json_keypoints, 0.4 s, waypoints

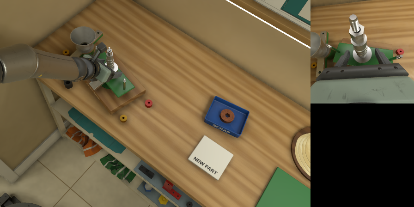R 714 -8 110, 71 -1 -71, -1 -100 0, 78. Base. Camera 225 -476 1052, 44 23 -87, 60 -79 10
{"arm": {"points": [629.6, -7.4, 194.8, 714.7, 40.9, 109.8, 714.2, -57.0, 110.0]}, "base": [0.0, 0.0, 0.000]}

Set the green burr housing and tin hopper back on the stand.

{"arm": {"points": [557.2, -2.1, 247.2, 640.8, 46.3, 160.8, 640.3, -51.5, 160.8]}, "base": [0.0, -0.1, 0.000]}
